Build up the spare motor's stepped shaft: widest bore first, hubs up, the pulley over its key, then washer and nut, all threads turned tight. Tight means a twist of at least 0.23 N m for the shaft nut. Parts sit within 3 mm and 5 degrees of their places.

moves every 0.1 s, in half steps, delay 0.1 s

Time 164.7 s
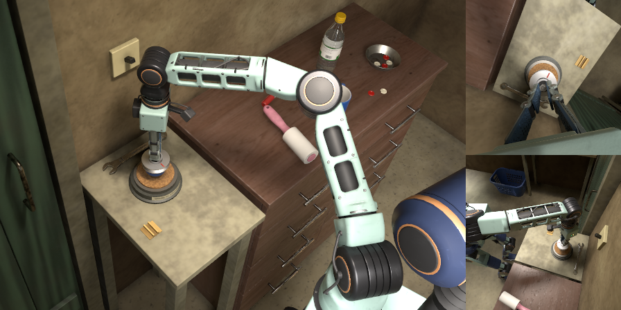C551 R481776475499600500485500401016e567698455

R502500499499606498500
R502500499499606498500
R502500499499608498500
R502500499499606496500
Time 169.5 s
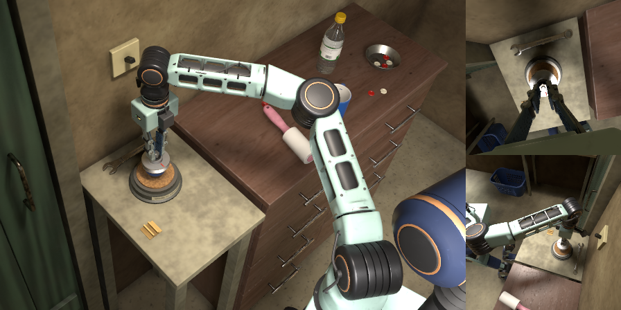C551 R481776475500600500577500563016e568711462

R502500499501610498500
R502500499499610498500
R502500501499608498500
R502500501499608498500
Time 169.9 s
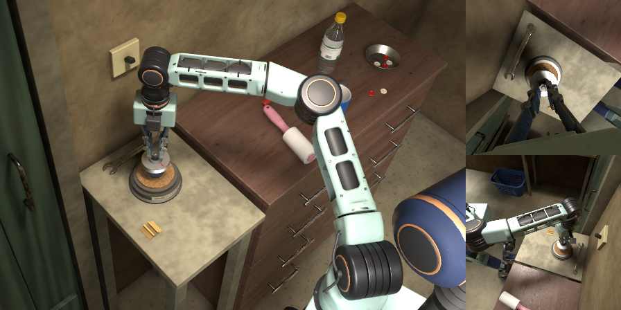C551 R481776475499600500599501488016e568707460

R502500499501608498500
R502500499499608496500
R502500499499608496500
R502500499499608498500
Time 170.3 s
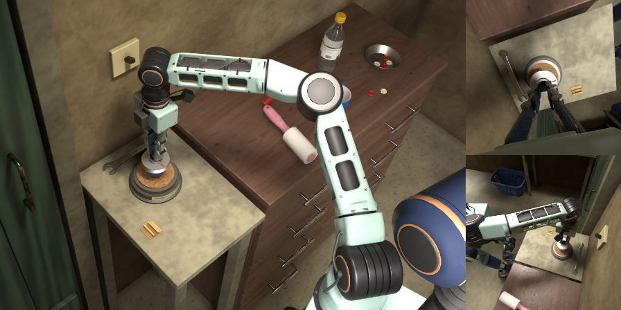C551 R481776475499600500560501420016e568702457

R502500499501608498500
R502500499499608496500
R502500499499608498500
R502500499501608498500
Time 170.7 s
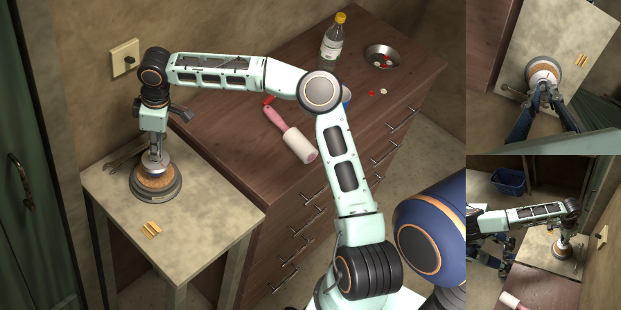C551 R481776475499600500482500402016e566697454

R502500499501608498500
R502502499499608498500
R502502499499608498500
R502502499499606498500
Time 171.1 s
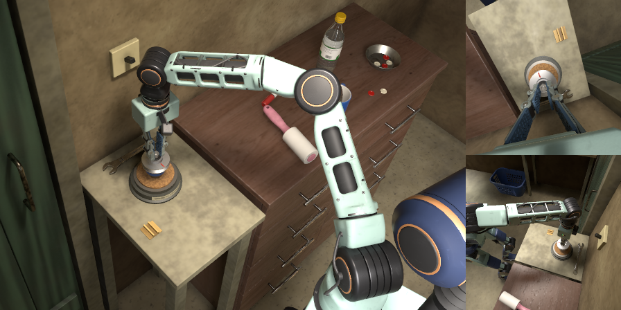C551 R481776475499600500416499446016e565693451

R502502499499608496500e490490488
R502502499499608496500e496502499
R502502499501606498500e496500499
R502502499501590498500
